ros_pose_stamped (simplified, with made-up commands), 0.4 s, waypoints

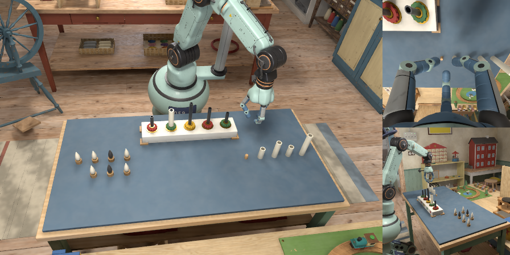R 399 216 177, 0 0 -100, 50 86 0, 27, tips 0 -23 145, 19 11 144, -17 10 144. Base. Camera 1191 -202 913, -71 16 -69, 16 99 6
pose: {position: {x: 0.3990, y: 0.2159, z: 0.1767}, orientation: {x: -0.261, y: -0.965, z: 0.002, w: 0.002}}
gripper: {position: 0.0269}
thumb: {thumb_x: 0.0000, thumb_y: -0.0229, thumb_z: 0.1448}
index: {index_x: 0.0187, index_y: 0.0107, index_z: 0.1443}
middle: {middle_x: -0.0171, middle_y: 0.0099, middle_z: 0.1444}
base: {forward: 0.0000, left: 0.0000, turn_left: 0.000}

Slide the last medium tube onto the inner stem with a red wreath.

pose: {position: {x: 0.4646, y: 0.3152, z: 0.1255}, orientation: {x: -0.260, y: -0.966, z: -0.003, w: 0.000}}
gripper: {position: 0.0378}
thumb: {thumb_x: 0.0000, thumb_y: -0.0268, thumb_z: 0.1462}
index: {index_x: 0.0229, index_y: 0.0131, index_z: 0.1460}
middle: {middle_x: -0.0235, middle_y: 0.0132, middle_z: 0.1462}
